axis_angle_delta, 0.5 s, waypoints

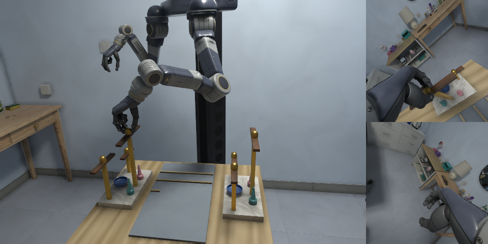R 331 -329 394, 0 0 -100, 100 0 0, 30, tips 15 24 125, 24 70 126, 7 69 125, -10 40 66, -21 39 59. L 506 317 262, 0 1 -100, -68 73 1, 13, tips 16 -30 124, 24 -56 125, 6 -61 125, -9 -40 59, -21 -40 54. Base. Camera 802 1185 605, -49 -80 -34, -84 54 -5

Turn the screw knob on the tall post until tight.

right position: 0.0 0.0 0.0; rotation: 0.44 0.90 -0.07 0.1; gripper: 3.0; index: 0.0 0.0 0.0; middle: 0.0 0.0 0.0; ring: 0.0 0.0 0.0; little: -0.1 0.0 0.0
left position: 0.1 0.0 0.1; rotation: 0.00 0.00 -1.00 55.3; gripper: 0.0; thumb: -0.1 -1.4 -0.4; index: -0.1 0.5 -0.1; middle: -0.1 0.9 -0.3; ring: 0.0 -0.1 -0.2; little: 0.0 -0.1 -0.2
base: 0.0 0.0 0.0
